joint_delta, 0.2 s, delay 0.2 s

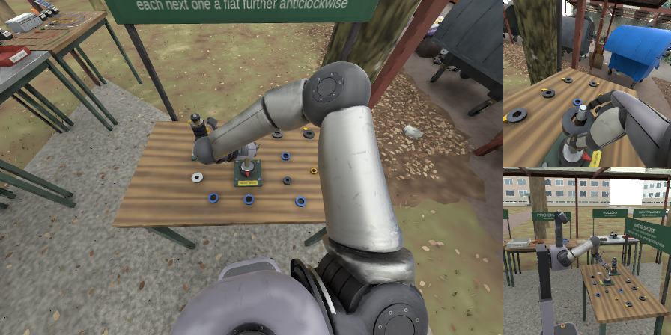R joints 123 7 48 106 87 91 18, 502 -71 168, 59 -10 -80, -16 -99 0, 33, tips 13 8 105, 13 70 105, 5 38 53, -9 36 47. Torso joints 818. Base. Head -11 57. Camera 121 -14 628, 54 -10 -84, -19 -98 0

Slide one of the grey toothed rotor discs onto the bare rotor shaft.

R438473468480465472545485t502518498i501482498m500500500r500500501 B500500500 E500500
